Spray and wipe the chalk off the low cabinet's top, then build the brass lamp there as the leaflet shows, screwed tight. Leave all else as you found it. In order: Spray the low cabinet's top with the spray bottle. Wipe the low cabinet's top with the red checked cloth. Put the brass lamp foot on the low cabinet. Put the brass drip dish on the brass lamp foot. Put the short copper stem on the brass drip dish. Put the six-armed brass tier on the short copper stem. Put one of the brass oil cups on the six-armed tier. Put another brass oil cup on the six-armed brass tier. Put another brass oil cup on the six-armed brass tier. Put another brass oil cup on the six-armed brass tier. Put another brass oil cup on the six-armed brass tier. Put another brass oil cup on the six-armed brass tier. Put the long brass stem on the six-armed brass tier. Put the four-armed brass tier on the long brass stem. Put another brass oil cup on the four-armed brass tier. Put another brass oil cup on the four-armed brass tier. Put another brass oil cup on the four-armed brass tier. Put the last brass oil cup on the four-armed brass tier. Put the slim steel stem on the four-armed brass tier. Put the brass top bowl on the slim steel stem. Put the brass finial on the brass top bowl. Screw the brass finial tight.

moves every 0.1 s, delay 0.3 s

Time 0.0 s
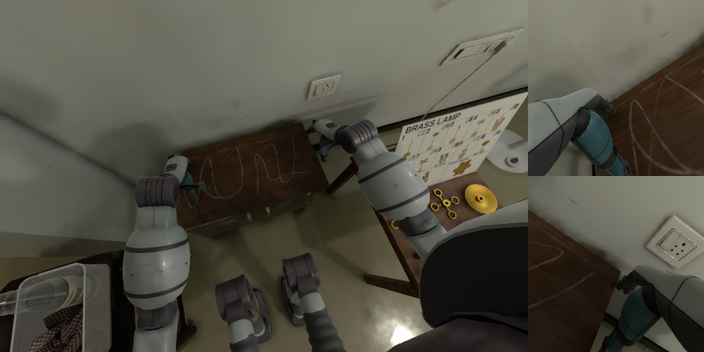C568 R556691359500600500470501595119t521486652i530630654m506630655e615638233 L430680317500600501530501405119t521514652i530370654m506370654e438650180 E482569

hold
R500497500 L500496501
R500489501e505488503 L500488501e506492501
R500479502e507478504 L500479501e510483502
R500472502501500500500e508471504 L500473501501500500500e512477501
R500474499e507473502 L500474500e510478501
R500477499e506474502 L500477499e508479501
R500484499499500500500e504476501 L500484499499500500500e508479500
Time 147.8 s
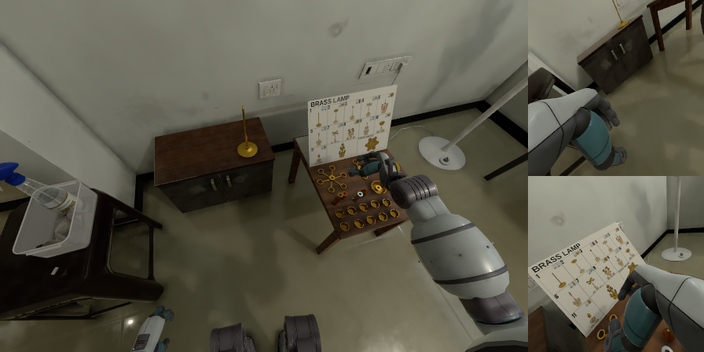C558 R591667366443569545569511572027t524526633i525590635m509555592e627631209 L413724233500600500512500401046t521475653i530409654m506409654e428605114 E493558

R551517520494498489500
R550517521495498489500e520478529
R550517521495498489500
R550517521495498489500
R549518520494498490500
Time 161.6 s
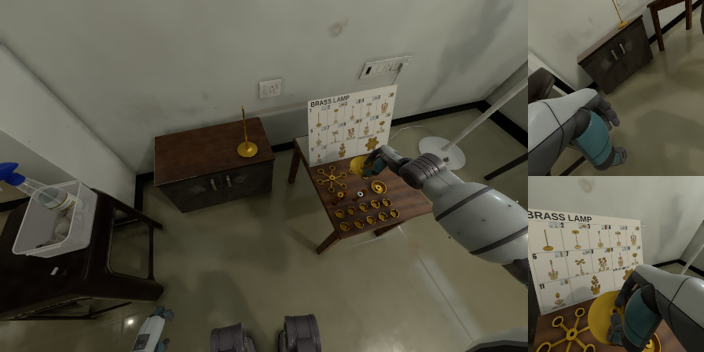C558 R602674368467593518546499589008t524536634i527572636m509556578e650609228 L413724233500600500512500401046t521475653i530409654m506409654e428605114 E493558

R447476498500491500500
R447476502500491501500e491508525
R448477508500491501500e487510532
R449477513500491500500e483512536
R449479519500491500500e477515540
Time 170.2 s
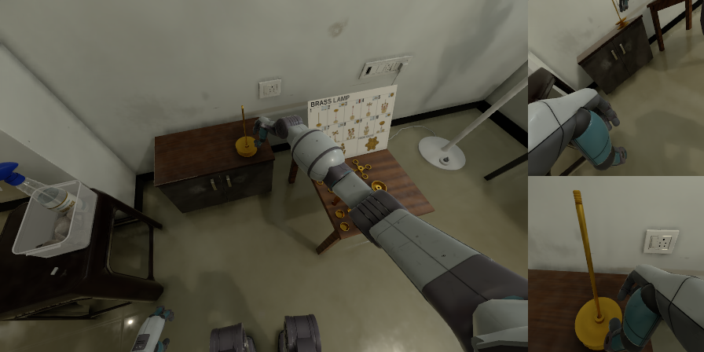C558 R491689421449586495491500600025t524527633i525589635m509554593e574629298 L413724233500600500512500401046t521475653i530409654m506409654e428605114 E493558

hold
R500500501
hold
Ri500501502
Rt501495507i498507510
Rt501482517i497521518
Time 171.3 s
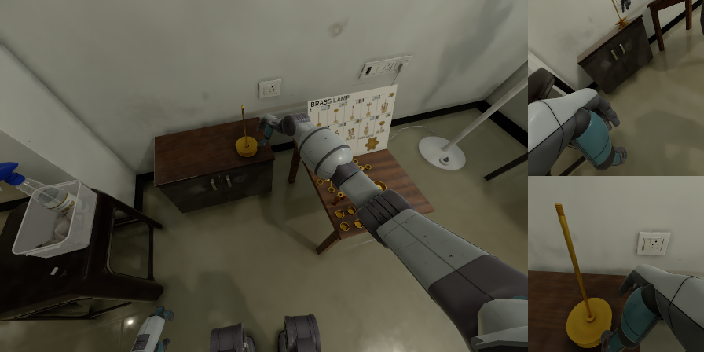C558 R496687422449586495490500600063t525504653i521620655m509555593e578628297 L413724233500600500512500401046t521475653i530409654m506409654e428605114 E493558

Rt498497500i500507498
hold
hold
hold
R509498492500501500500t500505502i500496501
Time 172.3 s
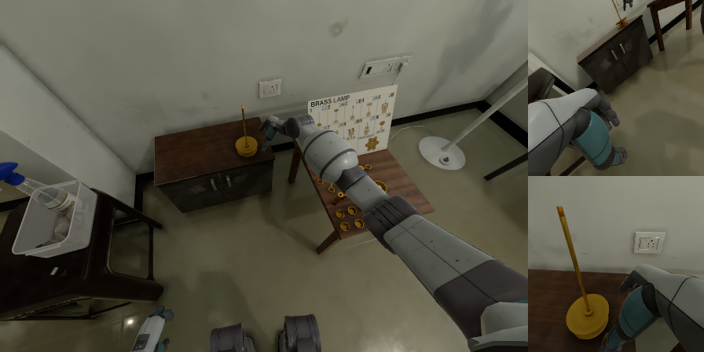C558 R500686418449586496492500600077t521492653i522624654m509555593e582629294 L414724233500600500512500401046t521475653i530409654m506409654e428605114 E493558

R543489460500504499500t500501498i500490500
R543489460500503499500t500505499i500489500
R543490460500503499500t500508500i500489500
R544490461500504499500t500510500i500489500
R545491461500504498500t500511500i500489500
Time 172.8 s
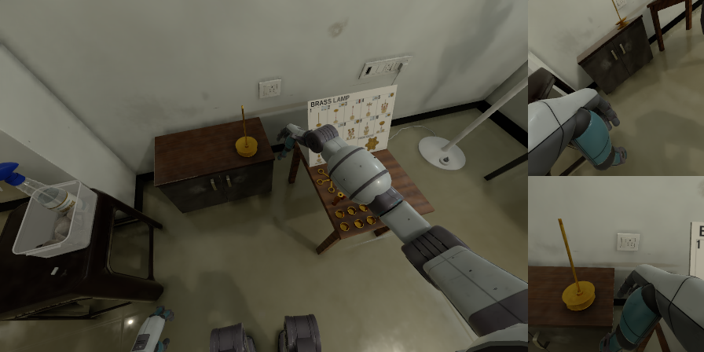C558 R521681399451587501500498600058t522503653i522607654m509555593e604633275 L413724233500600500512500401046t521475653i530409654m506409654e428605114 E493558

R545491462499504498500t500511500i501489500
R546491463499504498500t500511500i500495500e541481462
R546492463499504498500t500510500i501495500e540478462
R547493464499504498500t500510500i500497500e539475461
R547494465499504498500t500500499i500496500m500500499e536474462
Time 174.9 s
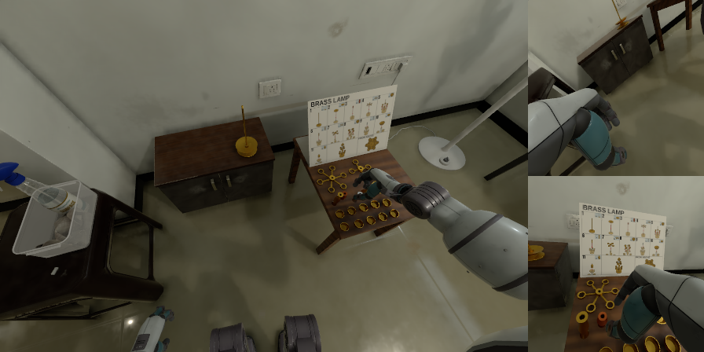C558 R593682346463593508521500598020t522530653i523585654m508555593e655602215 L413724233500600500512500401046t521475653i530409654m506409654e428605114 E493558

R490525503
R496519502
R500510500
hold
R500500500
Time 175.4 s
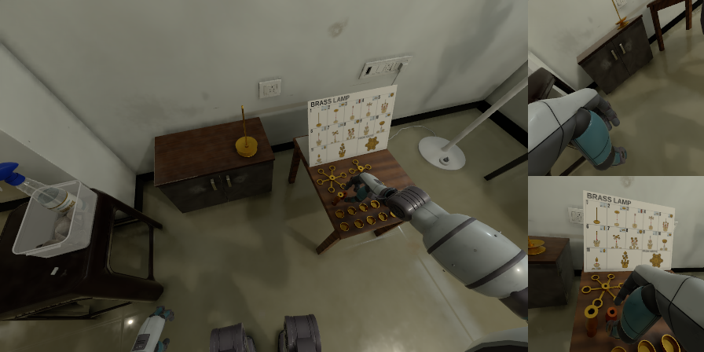C558 R587693347463593508521500598020t522530653i523586654m508555593e648612216 L413724233500600500512500401046t521475653i530409654m506409654e428605114 E493558

hold
Rt500504500i500496500
Rt500508500i501493500
Rt500511500i501490500
Rt500510500i501489500
Rt499500500i500499500
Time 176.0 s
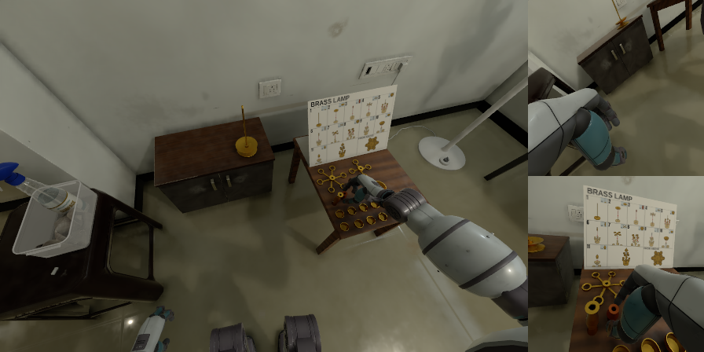C558 R587696348463593508521500598019t522530653i523585654m508555593e646613216 L413724233500600500512500401046t521475653i530409654m506409654e428605114 E493558

Rt500500499i500498499m501500498
Rt500504498i500496498m501499496
Rt500504499
Rt500505499i500495499m500500496
Rm500500496
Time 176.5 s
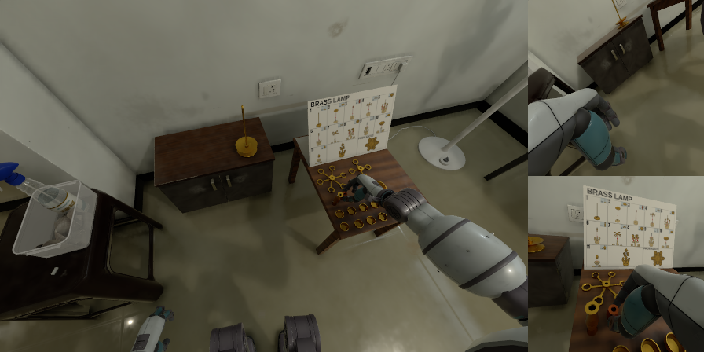C558 R587695348463593508521500598007t521538653i524577655m508555593e646613216 L413724233500600500512500401046t521475653i530409654m506409654e428605114 E493558

Ri501495499m500500496
Rm500500496
Rm500500496
R500495500t500505499m500500496
R500485500m500500496e507491501
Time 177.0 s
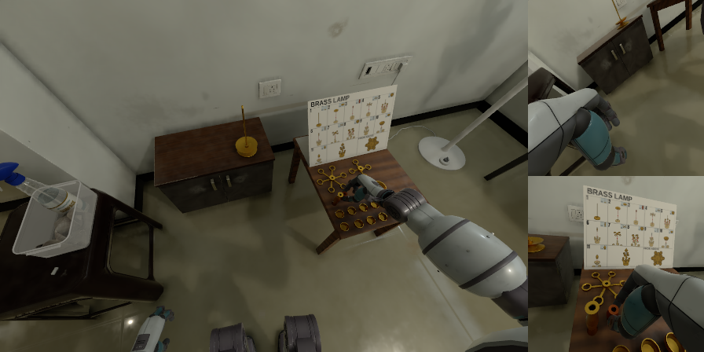C558 R587695348463593508521500598005t521540652i524575654m509554586e646613216 L413724233500600500512500401046t521475653i530409654m506409654e428605114 E493558

R500470500t501505499e513484501
R500455500t501501500i500499500m500501498e517477502
R494448502t500501500m500501500e517477506
R485448508500498500500t500496502i499505502m499500513e513483514
R485468507t499500501i499501501e506492513
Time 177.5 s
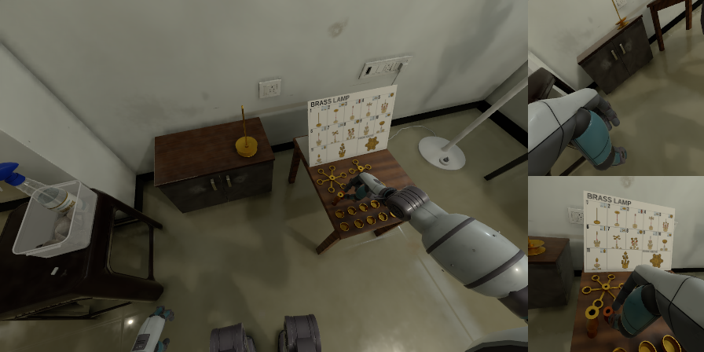C558 R587690348464593508521500598000t522544652i525571653m509554580e649610216 L413724233500600500512500401046t521475653i530409654m506409654e428605114 E493558

R492486505t500498501i500502501
Rt500504499i500496499m500500501
Rt500501500i500499500m500500501
hold
R505503498t500498500i500503500
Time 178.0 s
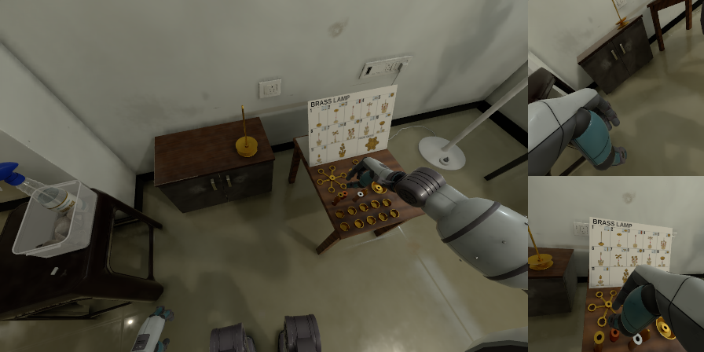C558 R583671350464593508520500598001t521543653i524573655m508554592e654603220 L414724233500600500512500401046t521475653i530409654m506409654e428605114 E493558

R512508496500501500500t500492500i499508500
R521517493t500488500i499512500
R526525491500501500500t500488500i498512500
R523528492500501500500
R514524495
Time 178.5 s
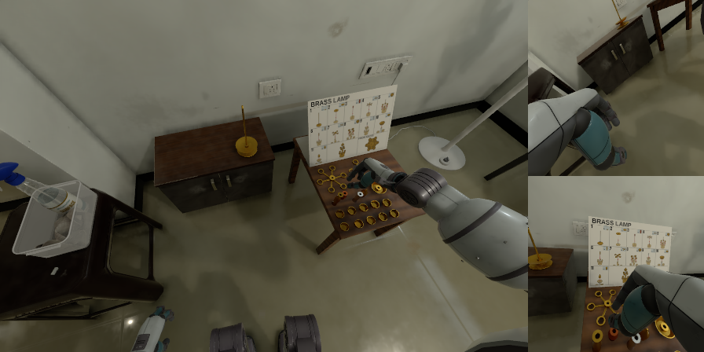C558 R585672349463593508520500598003t522542653i524575654m508554593e654602219 L414724233500600500512500401046t521475653i530409654m506409654e428605114 E493558

R505515498
R502506500
hold
hold
R494507502
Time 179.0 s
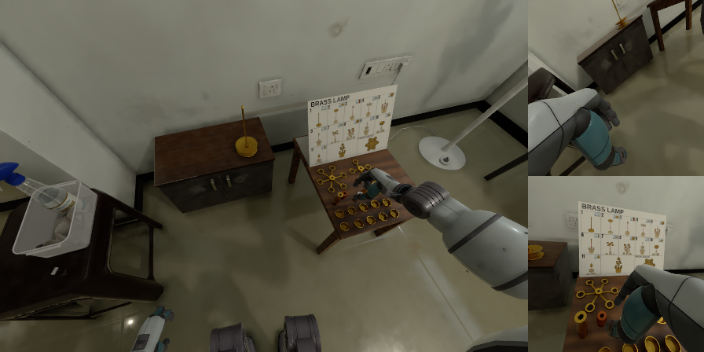C558 R594683346463593508521500598020t521530653i522586654m508554593e654602215 L413724233500600500512500401046t521475653i530409654m506409654e428605114 E493558

R488515504
R484522504
R485523505
R489521502
R496516502
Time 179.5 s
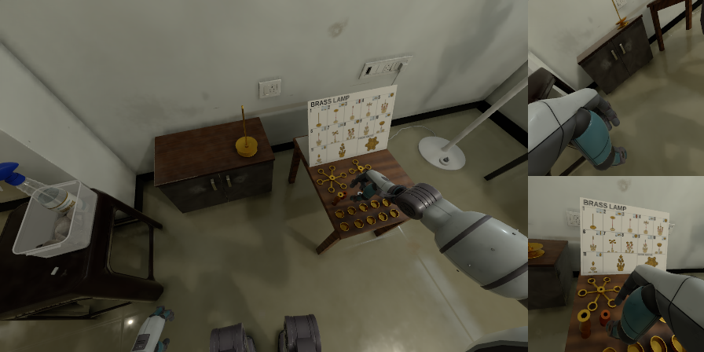C558 R591687347463593508521500598020t521530653i522586654m508554593e652605216 L413724233500600500512500401046t521475653i530409654m506409654e428605114 E493558

R500510500
hold
hold
hold
Rt500504500i500496500
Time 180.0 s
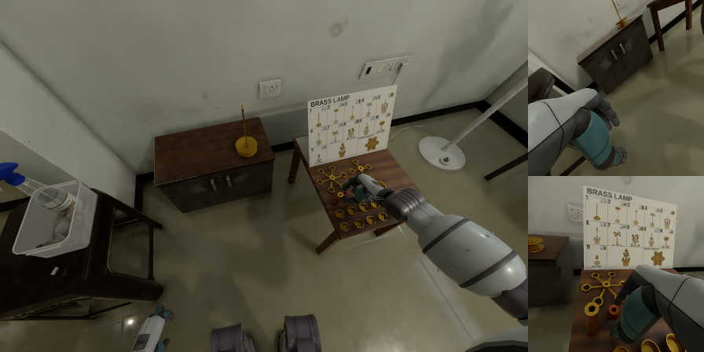C558 R587695348463593508521500598020t521530653i522586654m508554593e646613217 L413724233500600500512500401046t521475653i530409654m506409654e428605114 E493558

Rt500507501i501493501
Rt500510501i501490501
Rt500510500i501489500
Rt500505500i501494500
Rt500501499i500497499
Rt500505498i501493498m500500499
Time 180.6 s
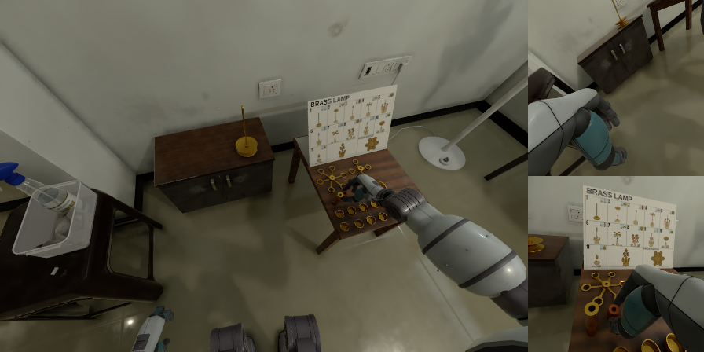C558 R587695348463593508521500598009t521537654i523579656m508554593e646613216 L413724233500600500512500401046t521475653i530409654m506409654e428605114 E493558

Rt501509497i502489496m500499496
Rt501512497i502488496
Rm500500496
Rt501512497m501500496
Rt501510497i501491497m501500496
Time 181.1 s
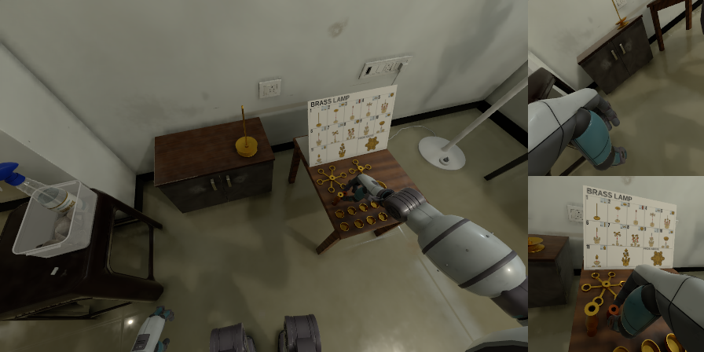C558 R587695348463593508521500598004t521539653i524574655m508554591e646613216 L413724233500600500512500401046t521475653i530409654m506409654e428605114 E493558

Rt501505499i501496499m500500496
Rm500500497
hold
hold
hold
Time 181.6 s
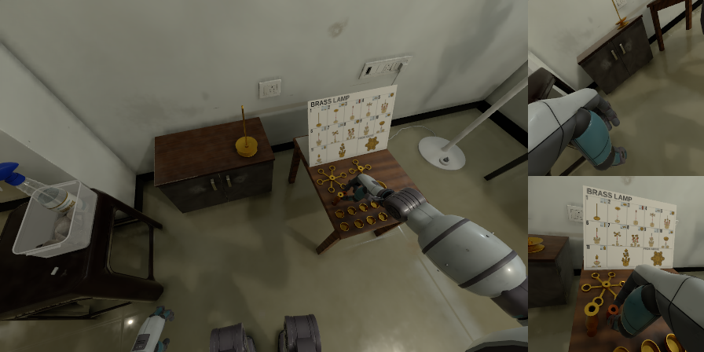C558 R587695348463593508521500598004t522540653i524574655m509554585e646613217 L413724233500600500512500401046t521475653i530409654m506409654e428605114 E493558

Ri500495499m500501501
hold
hold
hold
hold
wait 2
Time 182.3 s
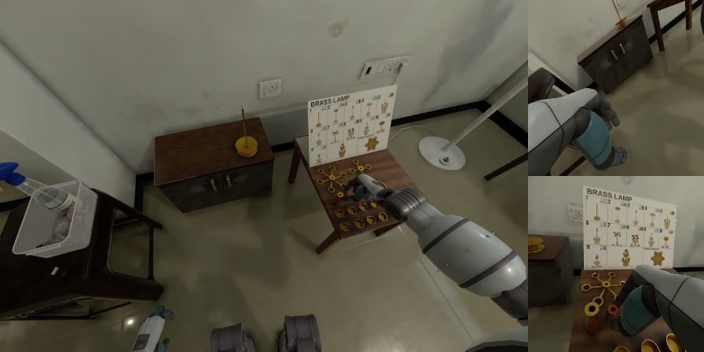C558 R587695348463593508521500598004t522540653i524574655m509555585e646613217 L414724233500600500512500401046t521475653i530409654m506409654e428605114 E493558

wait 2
R500500500
R500499500
hold
R500499500t500505499i501495499
Rm500500499
Rm500500498
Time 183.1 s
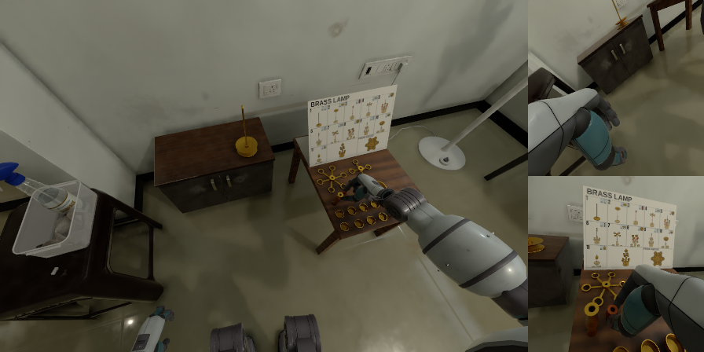C558 R587695348464593508521500598003t522541653i524573655m509555585e646613216 L413724233500600500512500401046t521475653i530409654m506409654e428605114 E493558

hold
Ri500496499m500500498
hold
Rt500502499i500498499
Rt500501500i501500500m500500501
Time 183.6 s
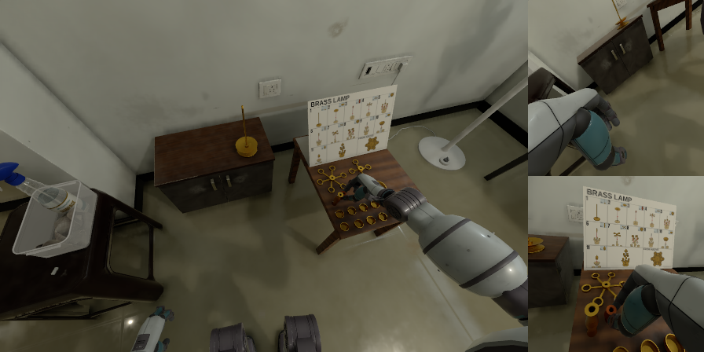C558 R587695348463593508521500598001t522542653i524572655m509555583e646613216 L413724233500600500512500401046t521475653i530409654m506409654e428605114 E493558

Rt500499500i500501500
Ri500501500
Rt500499500i499502500
Rt500498500i500502500
Rt500496500i499504500
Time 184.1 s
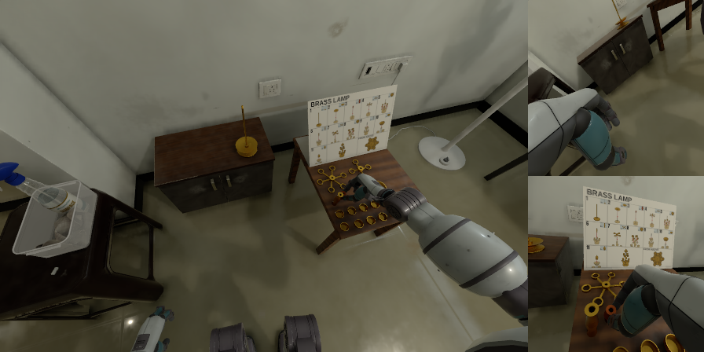C558 R587695348463593508521500598003t522541653i524573655m509555583e646613216 L413724233500600500512500401046t521475653i530409654m506409654e428605114 E493558

Ri499505500m500500503
Rt500498500
hold
R498500500m500500503
R496500501i500501500
R495500501t500503500i500497500m499499506
R497500501t500504500i500496500
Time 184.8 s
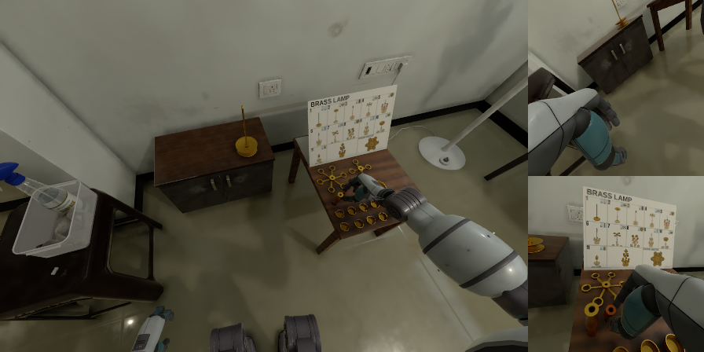C558 R587695348464593508521500598009t521537653i523578655m509555586e646613216 L413724233500600500512500401046t521475653i530409654m506409654e428605114 E493558

Rt500504500i501495500
Rt500504500i501495500
Rt500499500i500497500
Rt500503499i500497499
Rt501507498i501494498m501500497
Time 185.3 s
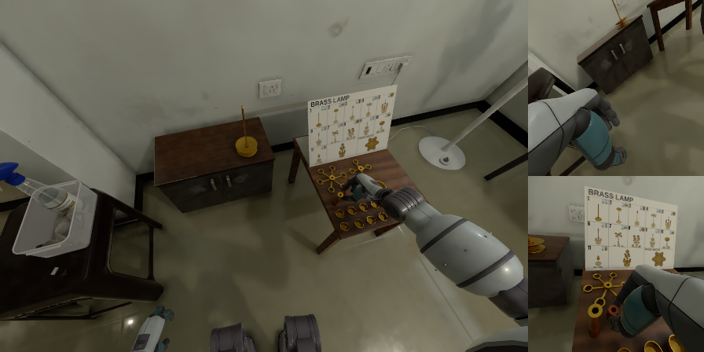C558 R586695348464593508521500598005t521540653i524576655m508554592e646614217 L413724233500600500512500401046t521475653i530409654m506409654e428605114 E493558

Rt501511497i501491497m501500496
hold
Rt501510497i501491497m500500496
Rm500500496
Rt501509498m500500496
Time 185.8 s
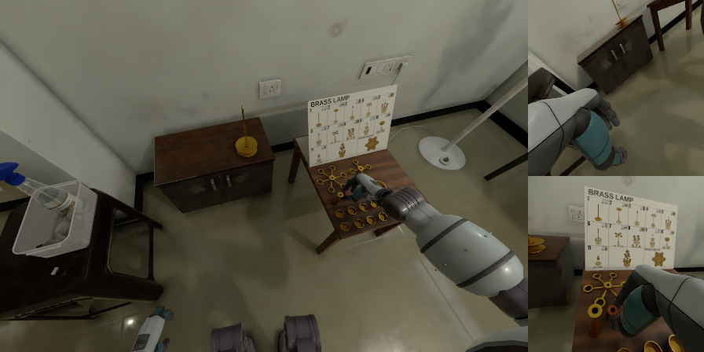C558 R586695348464593508521500598002t522542653i524573655m509554590e646614217 L413724233500600500512500401046t521475653i530409654m506409654e428605114 E493558

Rm500500496
hold
Rm500500496
hold
hold
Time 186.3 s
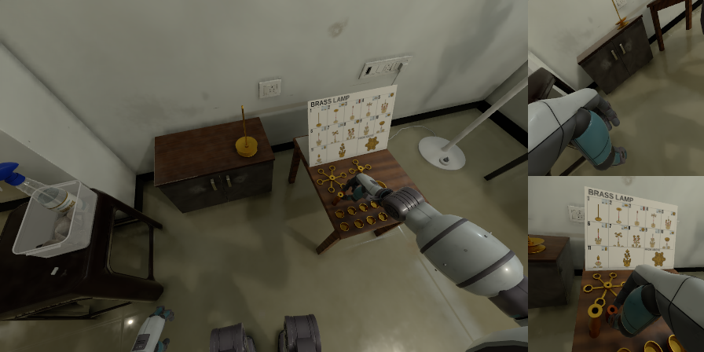C558 R586695348463593508521500598000t521543653i524572654m509554584e646614217 L413724233500600500512500401046t521475653i530409654m506409654e428605114 E493558

R500489500t501503499i500497499m500501498
R498478502m500501499
R491466510500499500500t501504499m500501500e509489511
R481462518500498500500t500503499m500500502e506493523
R472462529500497500500t500502500i500498500m500500501
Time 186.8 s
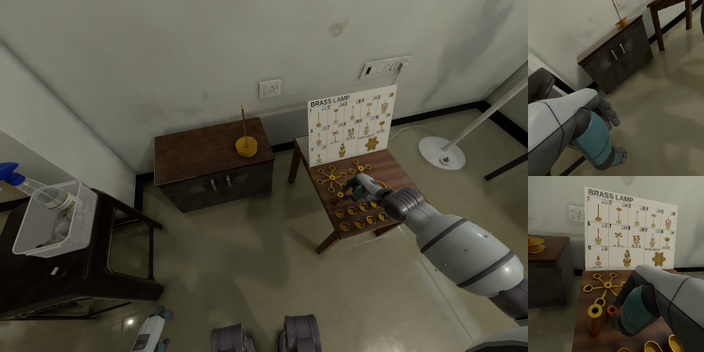C558 R586694348463593508521500598000t521543653i524572654m509554580e646614216 L413724233500600500512500401046t521475653i530409654m506409654e428605114 E493558

R467467533499496500500t499497501i499504501m499499513
R476479524t500500502i500501502
Rt500501501i500499501
Rt500504500
Rt500505500i501494500
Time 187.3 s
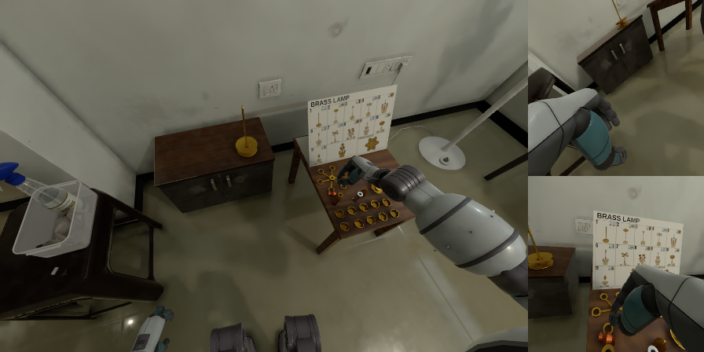C558 R576677358463593507518500598000t522546652i525570654m509554583e647613228 L413724233500600500512500401046t521475653i530409654m506409654e428605114 E493558

Rt500505500
hold
R500500500t499499501i499503501
Rt499483503i498517503
Rt499469503i496544501
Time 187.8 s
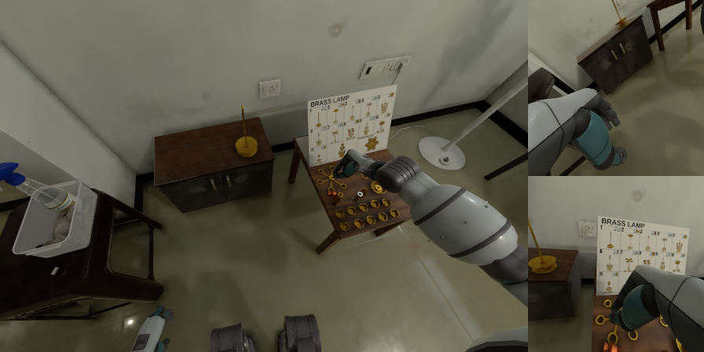C558 R573674361463593506517500599000t522549653i525567656m508554593e646613231 L413724233500600500512500401046t521475653i530409654m506409654e428605114 E493558

Rt500446499i497548499
Rt502459498i499544495
Rt501470496i500523496
Rt500485496i500513497
hold
